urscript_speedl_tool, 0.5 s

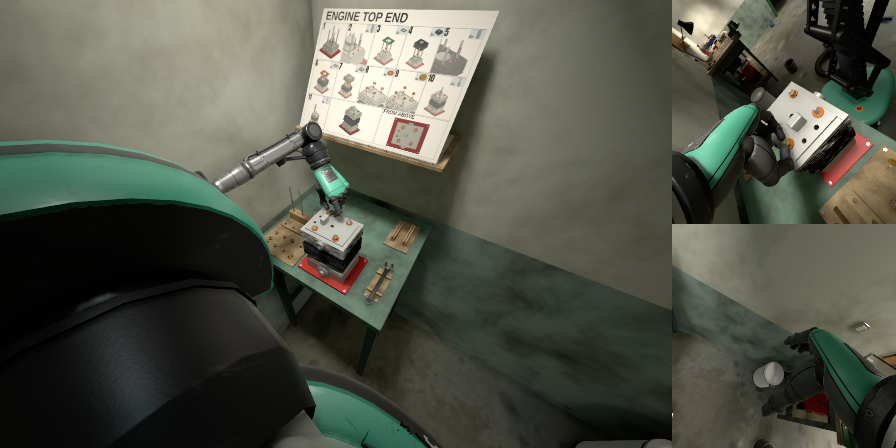R 576 147 -108, 0 100 0, 68 0 73, 96, tips 15 -12 123, 21 106 124, 4 106 125, -13 107 122, -28 104 102. L -19 452 494, 1 100 0, -64 0 77, 2, tips 17 -34 106, 18 -58 108, 6 -45 63, -10 -41 57, -22 -41 51. Base. Head 43 45. Camera 640, 0 71 70, 100 1 0

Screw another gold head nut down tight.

speedl(in_tool([0.000, 0.000, 0.000, 0.00, 0.00, 0.00]), a=5) # right
rq_move(0) # right
set_thumb([0.000, 0.000, 0.000]) # right
set_index([0.000, 0.000, 0.000]) # right
set_middle([0.000, 0.000, 0.000]) # right
set_ring([0.000, 0.000, 0.000]) # right
set_little([0.000, 0.000, 0.000]) # right
speedl(in_tool([0.000, -0.002, -0.001, 0.01, 0.00, 0.33]), a=5) # left
rq_move(255) # left
set_thumb([-0.001, 0.003, 0.001]) # left
set_index([-0.002, -0.006, 0.003]) # left
set_middle([0.000, 0.000, 0.000]) # left
set_ring([0.001, -0.003, -0.002]) # left
set_little([0.000, 0.000, 0.000]) # left
set_base([0.000, 0.000, 0.000])
set_head([0.00, 0.00])
